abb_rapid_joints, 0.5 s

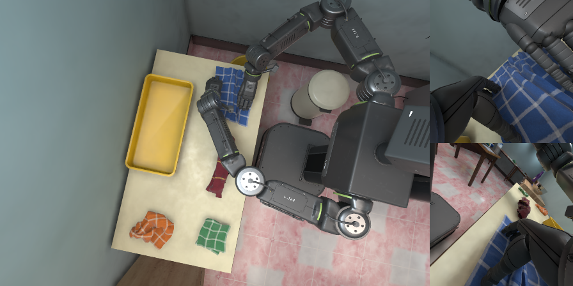R joints 76 59 -88 110 108 -56 -51, 436 -150 11, 1 1 -100, -5 100 1, 81, tips 12 -11 103, 18 89 104, 3 91 105, -11 90 102, -23 88 86. L joints 83 0 -95 53 111 -51 -40, 568 -136 11, 0 -1 -100, -10 99 -1, 81, tips 13 11 103, 18 -89 104, 4 -91 105, -11 -90 102, -23 -86 87. Torso joints 588. Base. Camera 499 146 995, 2 -7 -100, -96 -27 0
T_ROB_R: MoveAbsJ [76.5,58.7,-88.0,110.1,108.4,-56.4,-51.4], vmax, fine, tool0;
T_ROB_R: g_MoveTo 80.6;
T_ROB_R: Set_thumb [12.4,-11.0,103.1];
T_ROB_R: Set_index [17.9,89.0,103.9];
T_ROB_R: Set_middle [2.7,90.7,105.0];
T_ROB_R: Set_ring [-10.6,90.0,102.0];
T_ROB_R: Set_little [-23.3,87.9,85.7];
T_ROB_L: MoveAbsJ [83.1,-0.4,-94.7,52.8,111.0,-50.8,-40.3], vmax, fine, tool0;
T_ROB_L: g_MoveTo 80.6;
T_ROB_L: Set_thumb [12.6,10.8,103.2];
T_ROB_L: Set_index [17.7,-89.0,104.2];
T_ROB_L: Set_middle [4.5,-90.6,105.1];
T_ROB_L: Set_ring [-10.7,-89.8,102.3];
T_ROB_L: Set_little [-22.9,-86.2,86.6];
Set_torso [587.6];
Set_base [0.0,0.0,0.0];

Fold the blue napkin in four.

T_ROB_R: MoveAbsJ [76.0,60.9,-88.5,114.4,106.4,-55.5,-48.8], vmax, fine, tool0;
T_ROB_R: g_MoveTo 80.0;
T_ROB_R: Set_thumb [12.9,-10.0,103.7];
T_ROB_R: Set_index [17.9,89.1,103.9];
T_ROB_R: Set_middle [3.9,89.0,105.8];
T_ROB_R: Set_ring [-10.1,89.8,101.8];
T_ROB_R: Set_little [-23.2,88.0,85.9];
T_ROB_L: MoveAbsJ [81.8,-4.6,-92.3,42.4,112.9,-54.9,-47.8], vmax, fine, tool0;
T_ROB_L: Set_thumb [12.6,10.7,103.3];
T_ROB_L: Set_index [17.6,-89.2,104.5];
T_ROB_L: Set_middle [2.8,-88.8,105.7];
T_ROB_L: Set_ring [-10.7,-89.6,102.1];
T_ROB_L: Set_little [-23.3,-88.0,85.5];
Set_base [0.0,0.2,0.0];
